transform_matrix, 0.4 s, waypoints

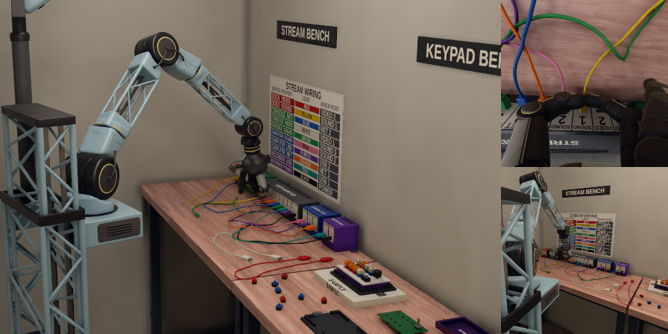R 795 131 44, 17 -1 -98, 22 97 3, 0, tips 0 -11 157, 30 108 170, 0 7 160, -30 108 169. Base. Camera -899 -2158 818, 57 79 -23, 81 -58 1
matrix: -0.960 0.221 0.174 0.795 0.223 0.975 -0.008 0.131 -0.172 0.031 -0.985 0.044; gripper: 0.000; thumb: 0.000 -0.011 0.157; index: 0.030 0.108 0.170; middle: 0.000 0.007 0.160; ring: -0.030 0.108 0.169
base: 0.000 0.000 0.000

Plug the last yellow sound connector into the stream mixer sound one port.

matrix: -0.960 0.216 0.180 0.803 0.218 0.976 -0.007 0.130 -0.177 0.032 -0.984 0.044; gripper: 0.001; thumb: 0.000 -0.008 0.156; index: 0.030 0.106 0.170; middle: 0.000 0.001 0.157; ring: -0.030 0.106 0.171
